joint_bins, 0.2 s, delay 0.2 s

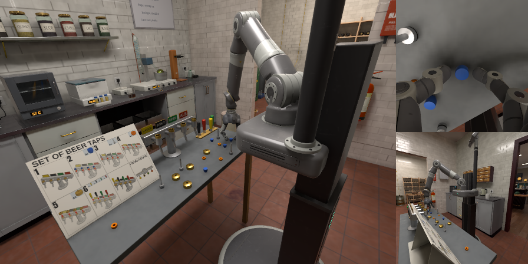R joints 30 48 -1 113 -2 22 90, 469 -251 828, 0 0 -100, -64 -77 0, 33, tips 0 -29 176, 30 122 159, 0 27 178, -30 122 159. Torso joints 846. Base. Camera -190 668 1392, 66 -62 -42, -70 -71 -6

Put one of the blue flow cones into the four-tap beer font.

128 128 128 128 128 128 128 52 128 130 128 128 128 128 128 127 128 128 128 128 128 128 128 128
